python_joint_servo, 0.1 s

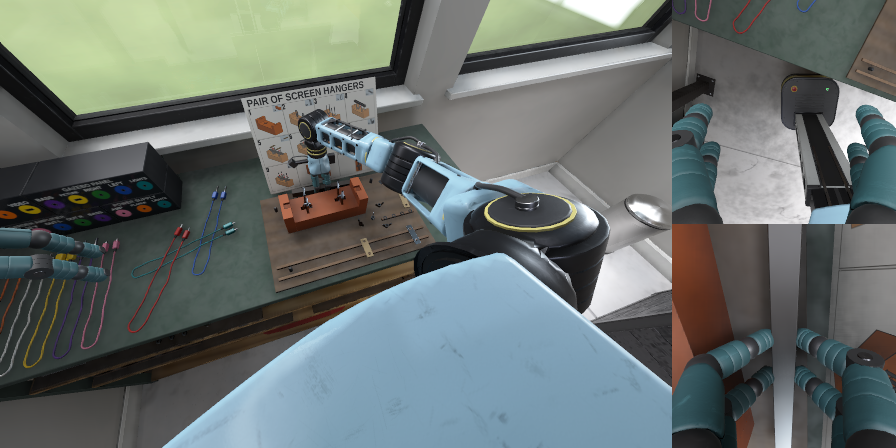R joints 55 30 -53 49 61 -88 34, 560 -306 30, -11 5 -99, 92 -38 -12, 13, tips 19 -14 130, 19 15 131, -19 14 131, -19 -15 131. L joints 134 58 -105 121 -59 98 -28, 361 199 379, 0 0 -100, 0 -100 0, 112, tips 19 66 131, 19 -66 131, -19 -66 131, -19 66 131. Torso joints 744. Base. Head -36 58. Camera 109 -40 629, 42 -31 -85, -59 -81 0
right.servo_j([0.963, 0.524, -0.932, 0.858, 1.057, -1.541, 0.587])
right.gripper.move(0.013)
right.move_thumb(0.019, -0.014, 0.130)
right.move_index(0.019, 0.015, 0.131)
right.move_middle(-0.019, 0.014, 0.131)
right.move_ring(-0.019, -0.015, 0.131)
left.servo_j([2.339, 1.008, -1.833, 2.113, -1.025, 1.705, -0.481])
left.gripper.move(0.112)
left.move_thumb(0.019, 0.066, 0.131)
left.move_index(0.019, -0.066, 0.131)
left.move_middle(-0.019, -0.066, 0.131)
left.move_ring(-0.019, 0.066, 0.131)
torso.move(0.744)
base.move(0.000, 0.000, 0.000)
head.move(-0.632, 1.019)

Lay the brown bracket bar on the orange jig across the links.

right.servo_j([0.966, 0.550, -0.923, 0.916, 1.065, -1.576, 0.610])
right.gripper.move(0.000)
right.move_thumb(0.019, 0.014, 0.113)
right.move_index(0.019, -0.027, 0.099)
right.move_middle(-0.019, -0.029, 0.098)
right.move_ring(-0.019, 0.028, 0.099)
left.servo_j([2.339, 1.008, -1.832, 2.114, -1.025, 1.705, -0.481])
